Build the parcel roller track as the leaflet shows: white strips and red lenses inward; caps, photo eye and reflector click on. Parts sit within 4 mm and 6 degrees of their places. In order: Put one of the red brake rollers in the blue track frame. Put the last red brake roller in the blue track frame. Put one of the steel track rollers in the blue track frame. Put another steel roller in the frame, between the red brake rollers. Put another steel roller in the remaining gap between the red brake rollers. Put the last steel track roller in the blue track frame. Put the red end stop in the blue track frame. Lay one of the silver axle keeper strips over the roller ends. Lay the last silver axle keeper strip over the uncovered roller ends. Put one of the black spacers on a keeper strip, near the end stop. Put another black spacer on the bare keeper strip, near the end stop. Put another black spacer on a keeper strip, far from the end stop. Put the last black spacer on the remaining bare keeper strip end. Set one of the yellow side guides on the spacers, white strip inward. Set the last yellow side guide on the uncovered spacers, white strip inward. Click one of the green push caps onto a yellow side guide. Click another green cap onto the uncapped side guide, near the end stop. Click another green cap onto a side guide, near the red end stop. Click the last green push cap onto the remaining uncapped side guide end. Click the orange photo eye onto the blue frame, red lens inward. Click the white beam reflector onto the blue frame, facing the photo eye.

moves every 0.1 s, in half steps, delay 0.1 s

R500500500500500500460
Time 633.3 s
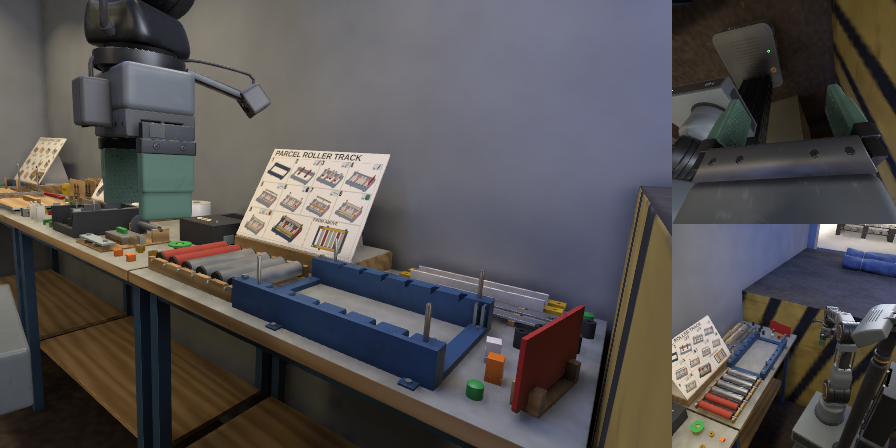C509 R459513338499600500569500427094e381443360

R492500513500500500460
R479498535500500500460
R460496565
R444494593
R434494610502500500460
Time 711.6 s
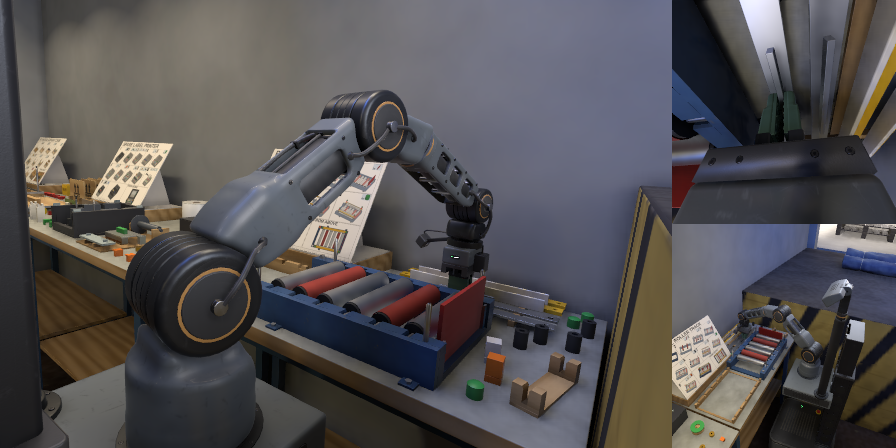C509 R569568447500600500560501580006e511487394

R496430497
R491414493
R474400482
R456396469
R432412456
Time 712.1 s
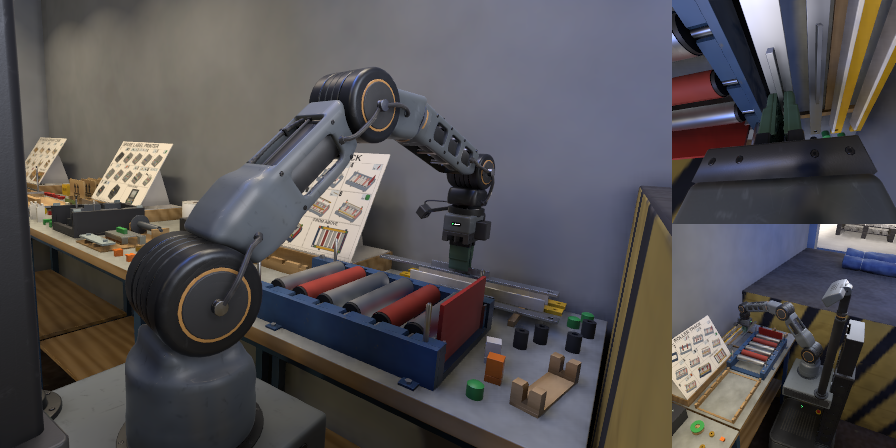C509 R567552446500600500560500580006e505479390

R415436443
R404462434
R397482429
R393496428
R395502428
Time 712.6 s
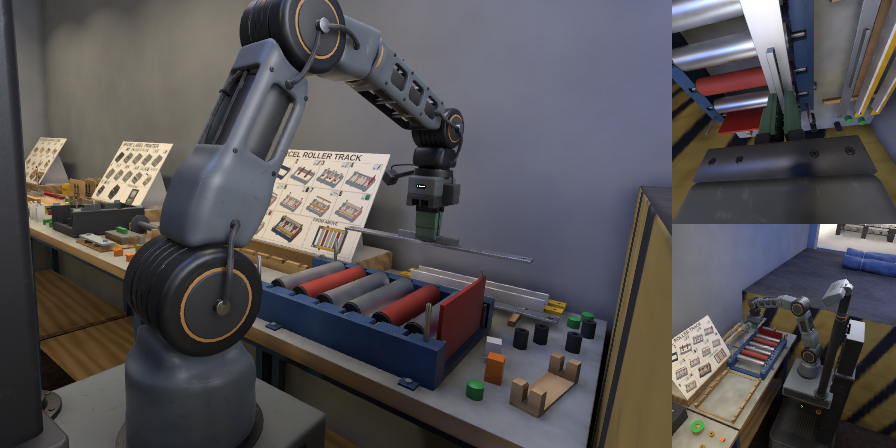C509 R543534430500600500560500580006e484462372

R395504428
R395506428
R401510431
R410512439
R426516449
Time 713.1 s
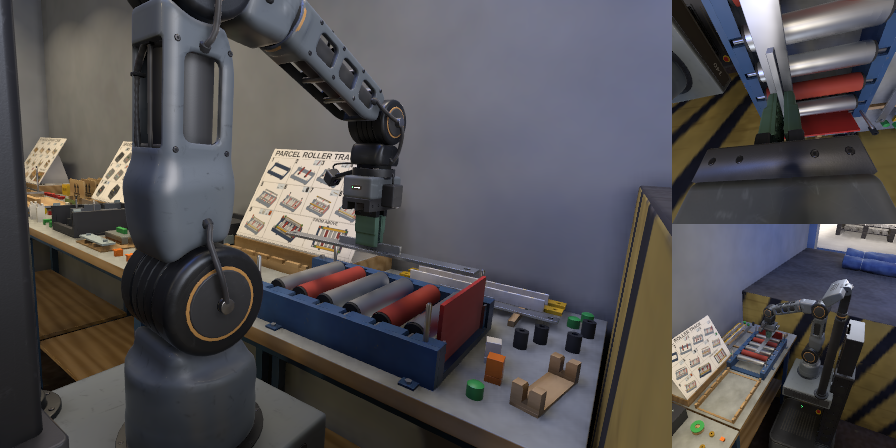C509 R514535410500600500560500580006e462457349

R445520462
R471520480
R489518492
R498512500
R500504500
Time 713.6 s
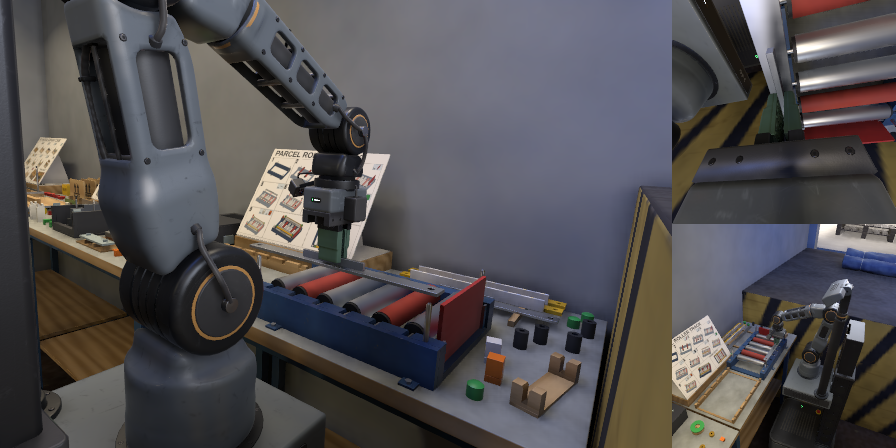C509 R502540402500600500560500580006e454459339

hold
hold
R500504500
R500510500
R500512500
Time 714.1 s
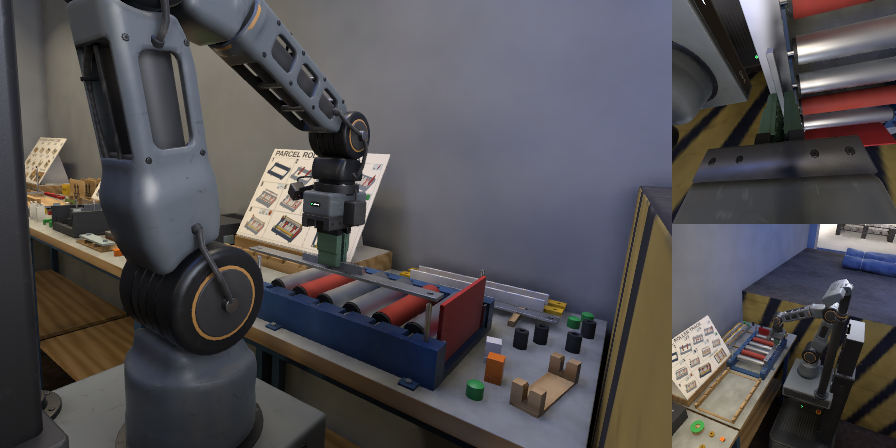C509 R502541402500600500560500580006e455459339

R500512500500500498500
R500512500
R500512500
R500520500
R500528500
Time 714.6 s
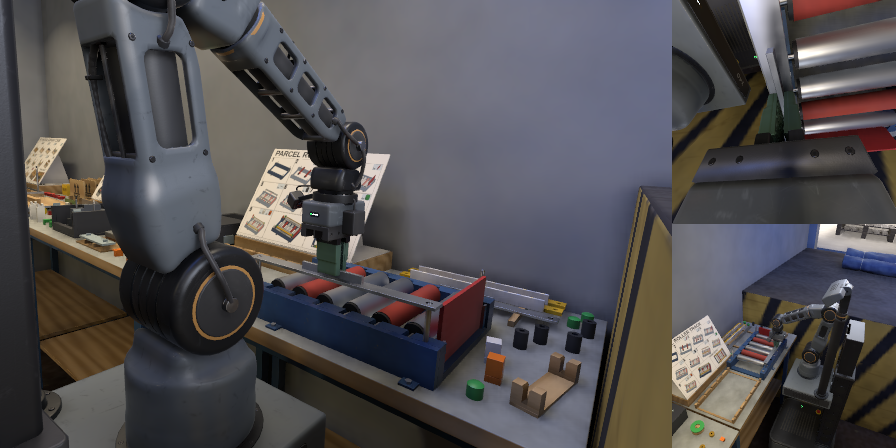C509 R502545402501600500560500580006e456459340

R500534500
R500536500
R500534500
R500528500
R500520500
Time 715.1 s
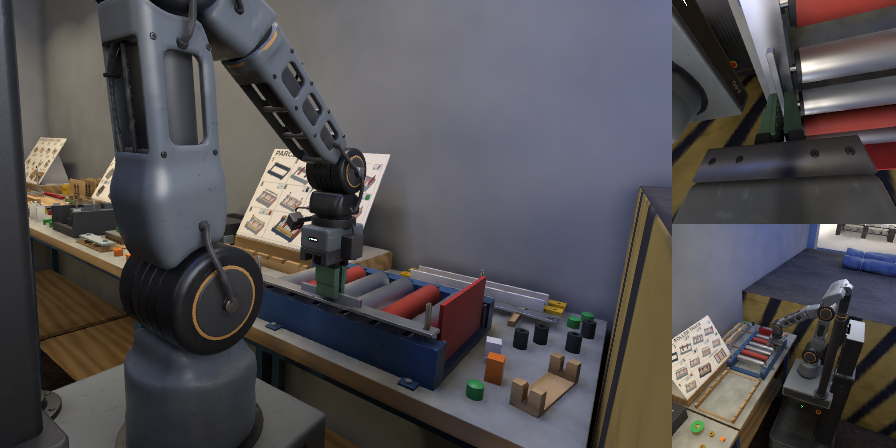C509 R502555402500600500560500580006e459458345

R500514500
hold
R500504500
hold
hold
R500504500500500500510
R500504500500500500507
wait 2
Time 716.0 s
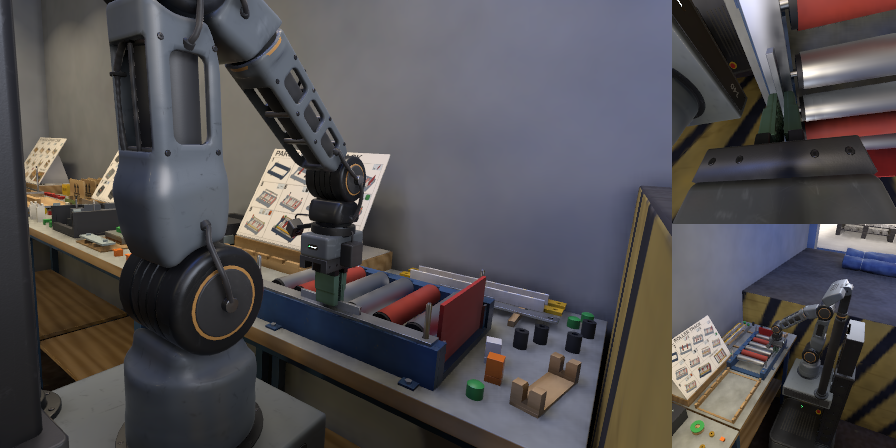C509 R502557402500600500560500580006e460458346

hold
hold
hold
hold
R504476503
R515454510500500500505
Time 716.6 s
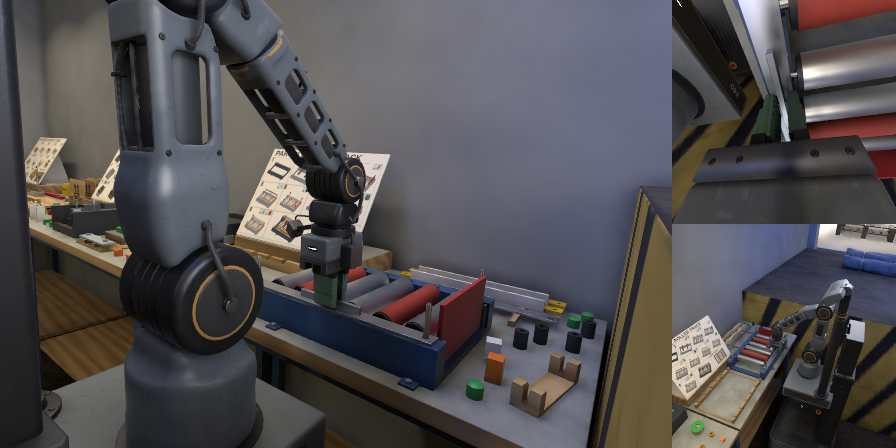C509 R502557402500600500560500580013e460458347

R548454535
R582466562
R602480575
R608490578
R610496580
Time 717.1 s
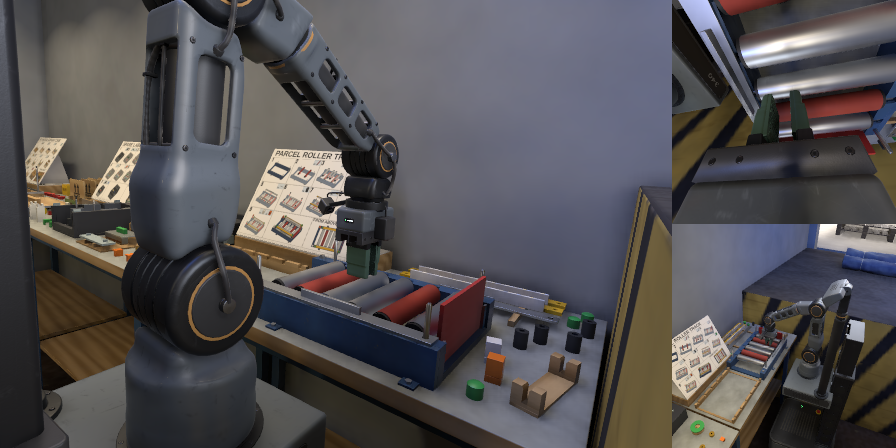C509 R518547414500600500560500580018e469457357

R609500582500500500500
R609502582
R610502580
R610504580
R608512580
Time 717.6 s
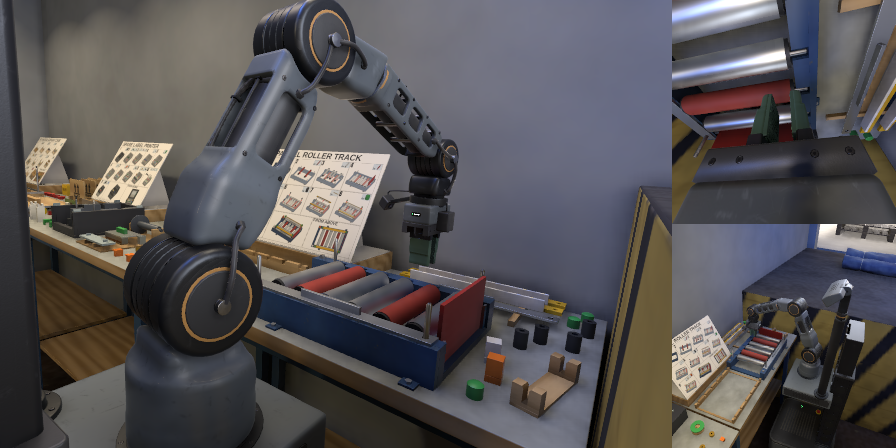C509 R548547436499600499560501580018e492467380

R602526577
R591540568
R566552548
R540558530
R518546515
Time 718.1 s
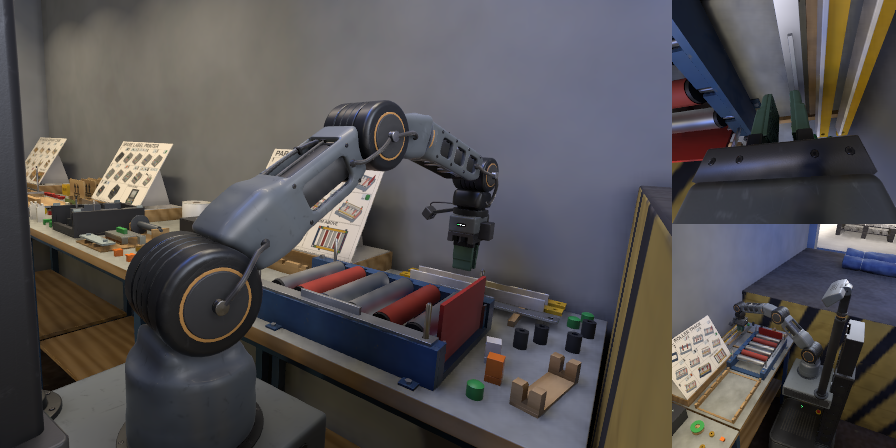C509 R572553454499600499560501580018e513492398

R505530505
R500514500
hold
hold
hold
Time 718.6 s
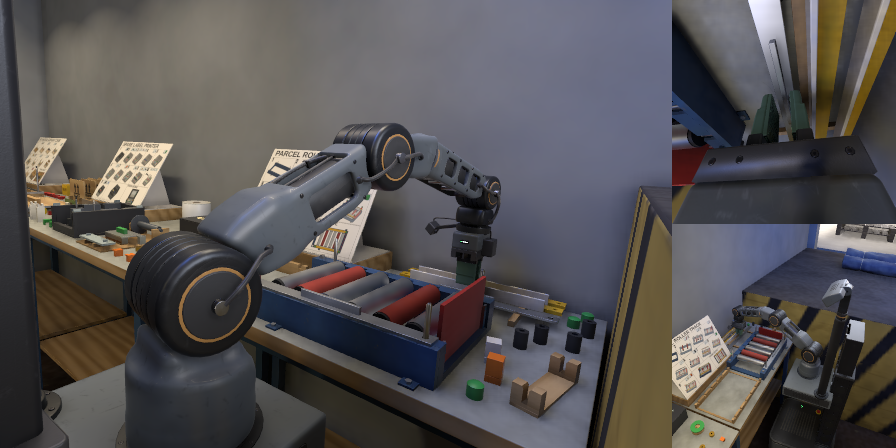C509 R576562456500600500560500580018e515497400

R500508502
R500518502
R500522500
R500520500
R500518500
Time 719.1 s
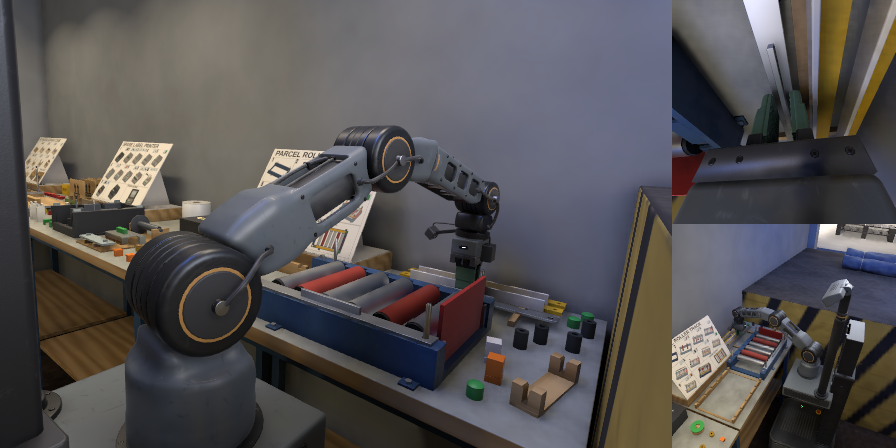C509 R576565457500600500560500580018e515498400

R500514500500500500483
R500508500
hold
hold
R500500500
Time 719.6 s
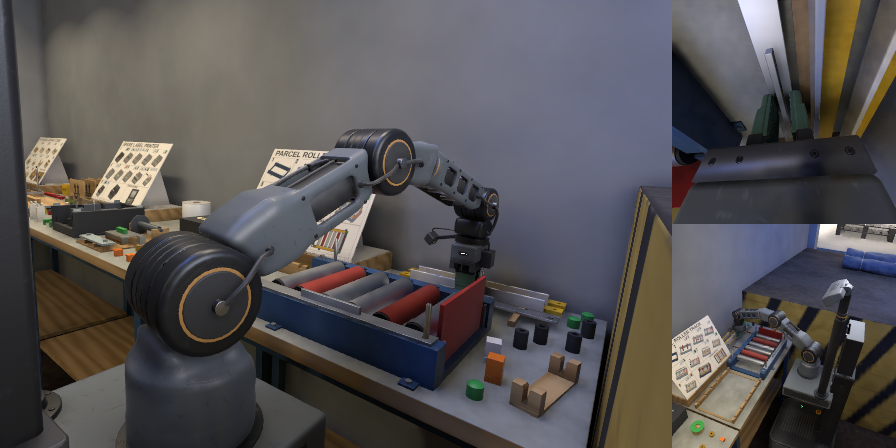C509 R576568457500600500560500580014e516499400

hold
hold
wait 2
R500478500
R496454499
R473434494
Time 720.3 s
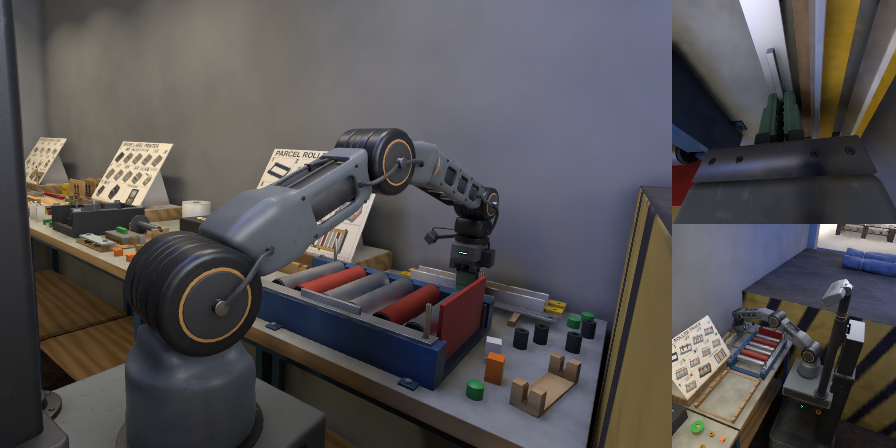C509 R576567457500600500560500580006e516498400

R445426490
R417422486
R398426481
R392432480
R398442481
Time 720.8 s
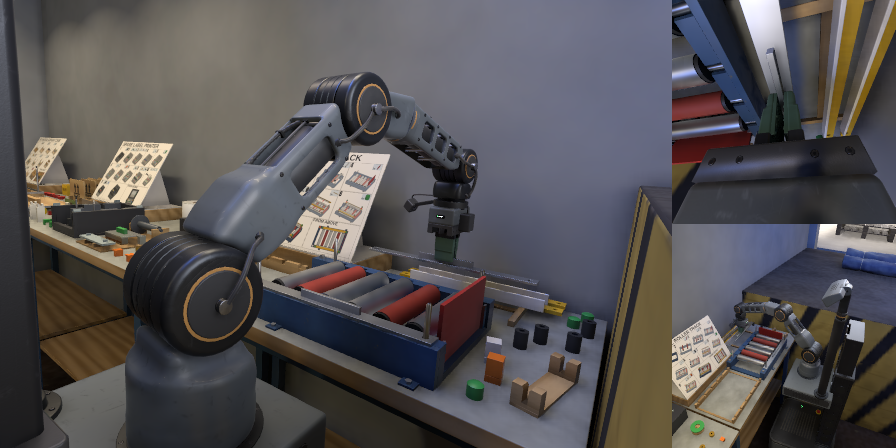C509 R559548454500600500560500580006e502479393

R411458485
R429476488
R459498492
R484514498
R496512499500500502500
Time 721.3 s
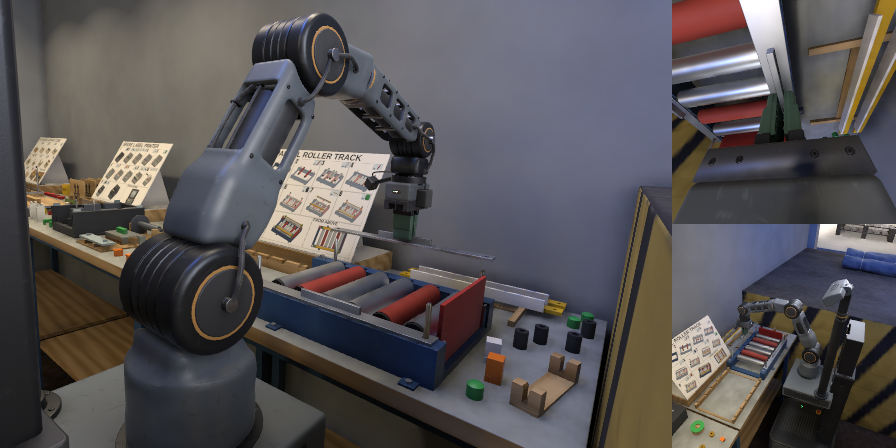C509 R538539450500600500560500580006e489468384

hold
R500498500
hold
hold
hold
R500506500500500498500
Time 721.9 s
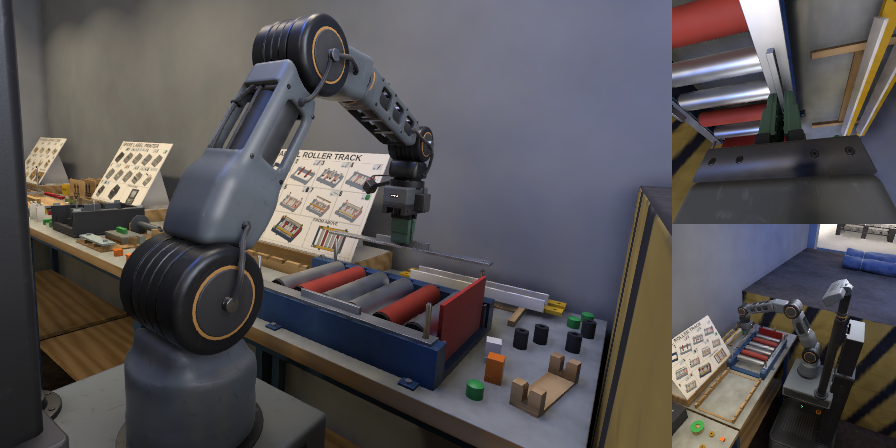C509 R537540450499600500560501580006e489468384

R500512500503500496500
R500512500
R500510500
R500510500
R500514500
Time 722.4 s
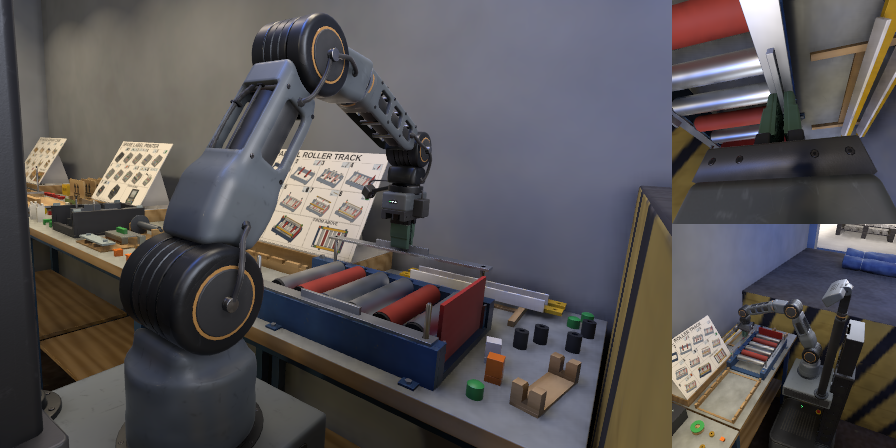C509 R537543450501600501560499580006e489468384

R500520500
R500528500
R500534500
R500536500
R500534500
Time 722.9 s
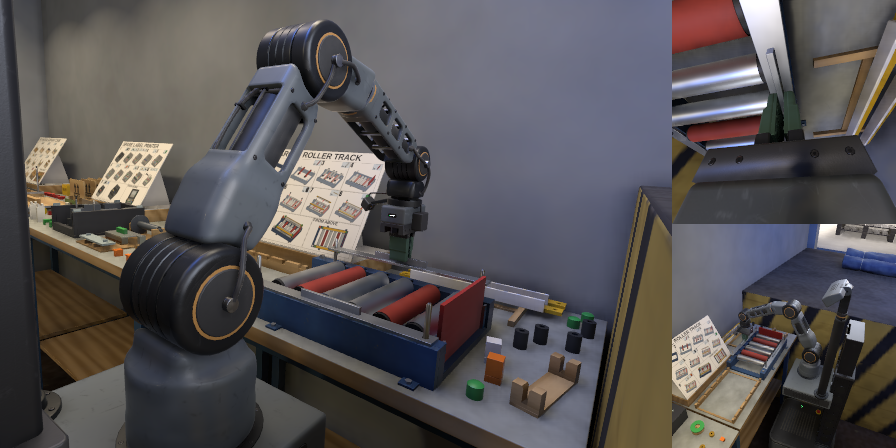C509 R537551450501600501560499580006e490469386

R500530500
R500522500
R500512498
R500506498
hold
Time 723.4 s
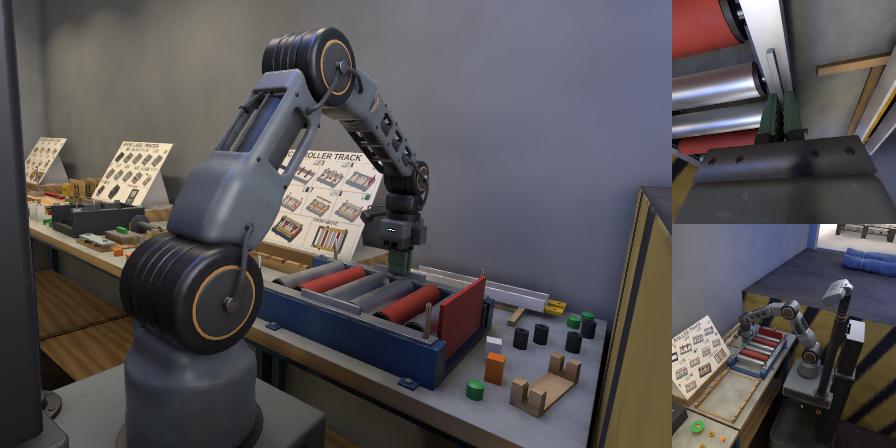C509 R537557450501600501560499580006e491470388

hold
R500504500498500500510
R500504500498500500507
hold
hold
hold
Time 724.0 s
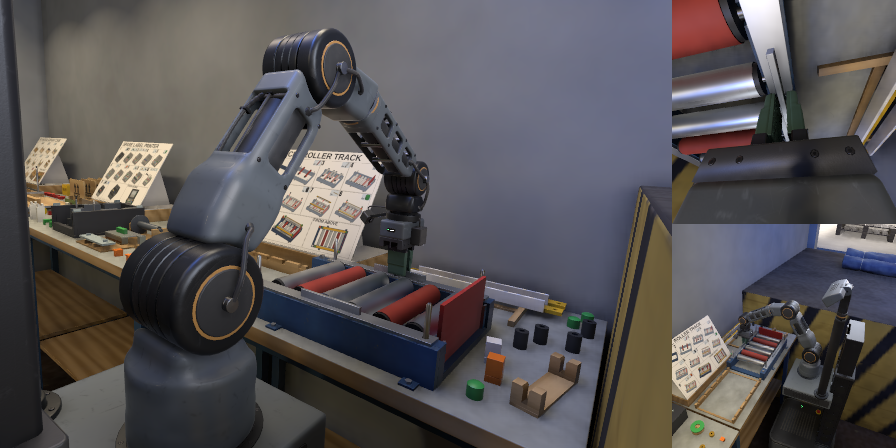C509 R537557450501600500560499580015e491471388

hold
hold
hold
R500476500500502500500
R505450495500506500520
R528432476500520500500
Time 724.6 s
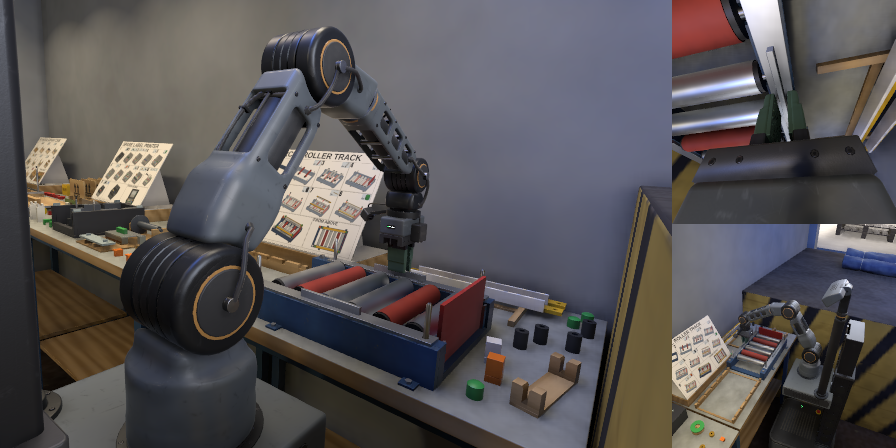C509 R537554450501600500561499580013e491470388

R555428455500538502500
R578442434500552502500
R592466422500562500500
R597484417500568500500
R599496417500572502500
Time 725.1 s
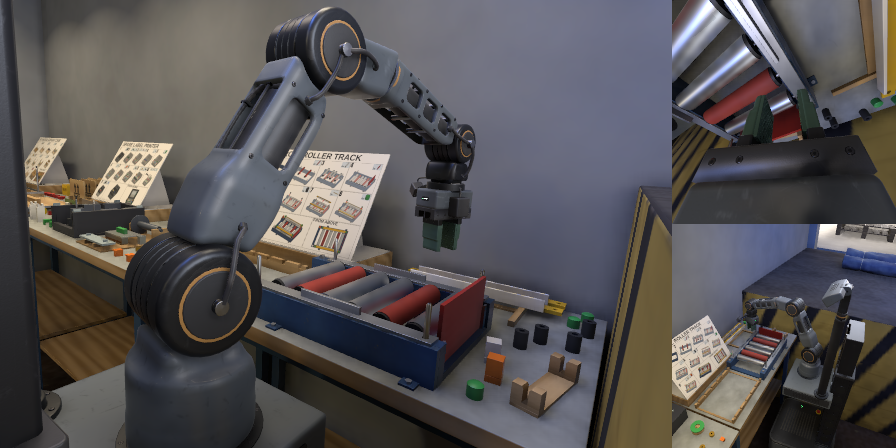C509 R556539434500600500589499545033e494468380

R599510417500572502500
R596524419500568500500
R587542426498562500500
R571558439498552500500
R548566460500538500500
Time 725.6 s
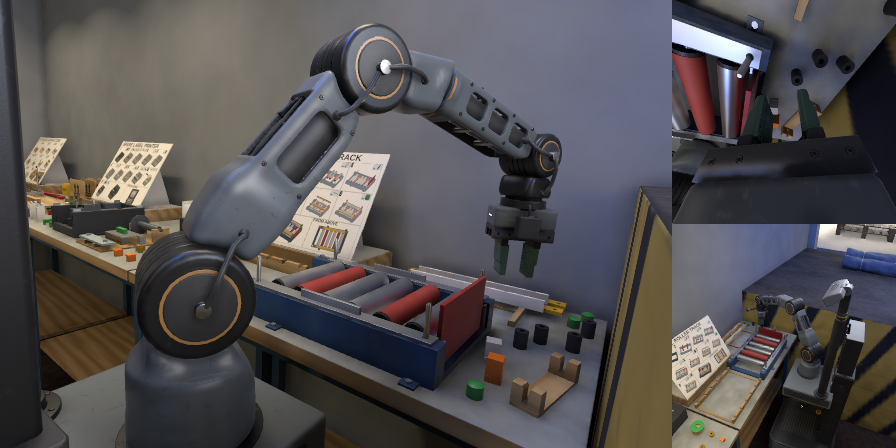C509 R581545412499600500599501483033e507473375

R525564477500526498500
R511548492500514498500
R502530498500506500500
R500514500
hold
